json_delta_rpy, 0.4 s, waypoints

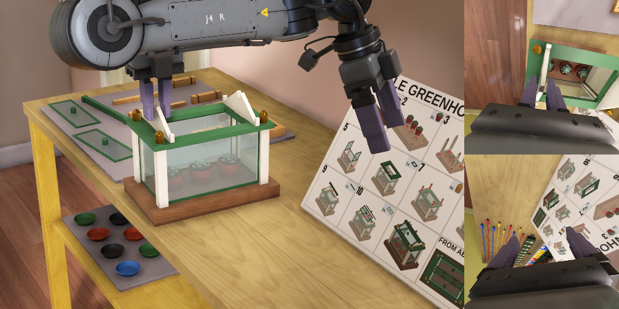R 406 -304 261, 32 -22 -92, 56 83 0, 94. L 98 25 191, 0 0 -100, 96 27 0, 22. Base. Camera -17 -1251 688, 18 89 -42, 98 -20 0

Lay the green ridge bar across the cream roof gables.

{"left": {"position": {"x": -0.8, "y": 4.8, "z": 31.1}}}
